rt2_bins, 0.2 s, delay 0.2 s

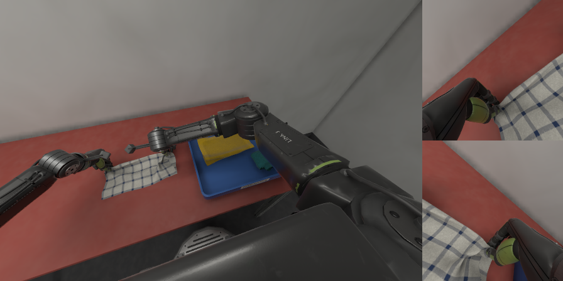R 520 70 44, -3 0 -100, 100 2 -3, 0, tips 13 37 124, 19 50 125, 5 52 127, -12 47 121, -28 49 109. L 514 316 44, -5 0 -100, -100 -1 5, 0, tips 16 -39 125, 22 -52 126, 3 -48 125, -12 -47 122, -27 -49 109. Base. Camera 96 -20 609, 59 -19 -78, -30 -96 0

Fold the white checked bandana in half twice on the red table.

0 129 128 128 128 127 128 255 128 128 128 128 128 128 128 128 128 128 128 128 128 128 128 128 128 127 128 128 128 255 128 128 128 128 128 128 128 128 128 128 128 128 128 128 128 128 128 128
